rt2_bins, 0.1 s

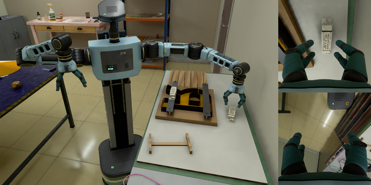R 337 -269 316, 0 0 -100, 0 100 0, 112, tips 19 -66 131, 19 66 131, -19 66 131, -19 -66 131. L 435 634 99, -1 -1 -100, 64 77 -1, 54, tips 19 35 131, 19 -35 131, -19 -35 131, -19 35 131. Base. Camera 1315 -144 794, -84 19 -50, 24 97 -3

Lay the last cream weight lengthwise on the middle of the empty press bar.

0 128 128 128 128 128 128 0 128 128 128 128 128 128 128 128 128 128 128 128 128 129 120 128 128 128 131 128 128 128 128 128 128 128 128 128 128 128 128 128 128 128
